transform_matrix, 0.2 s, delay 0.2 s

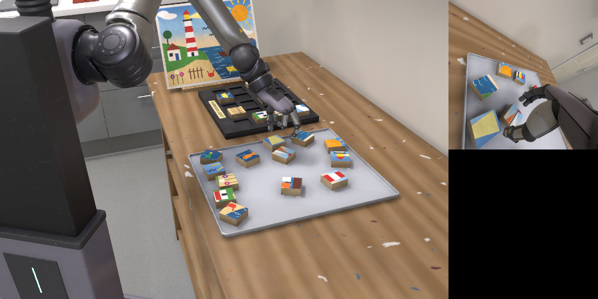R 276 -451 71, 1 1 -100, -37 -93 -1, 51, tips 13 7 105, 20 71 105, 5 71 105, -8 34 55. Base. Camera -721 -599 610, 83 25 -51, 26 -96 -5
matrix: 0.928 -0.372 0.006 0.276 -0.372 -0.928 0.006 -0.451 0.004 -0.008 -1.000 0.071; gripper: 0.051; thumb: 0.013 0.007 0.105; index: 0.020 0.071 0.105; middle: 0.005 0.071 0.105; ring: -0.008 0.034 0.055
base: 0.000 0.000 0.000

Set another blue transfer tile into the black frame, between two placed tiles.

matrix: 0.904 -0.427 0.002 0.251 -0.427 -0.904 -0.001 -0.460 0.002 0.000 -1.000 0.060; middle: 0.005 0.070 0.105
